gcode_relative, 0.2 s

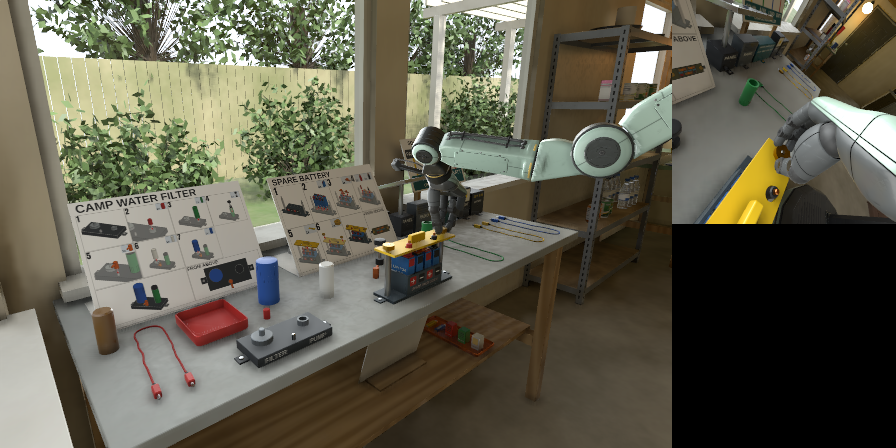R 742 -31 148, 1 0 -100, -8 -100 0, 17, tips 14 38 148, 32 72 149, 7 76 150, -13 51 67. Base. Camera 304 1008 481, 59 -76 -28, -79 -61 -1

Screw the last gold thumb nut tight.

G91 G1 X0.0 Y0.0 Z0.0 A-0.4 B0.1 C-7.9 S2.0
M100 (thumb) 1.5 0.4 -0.5
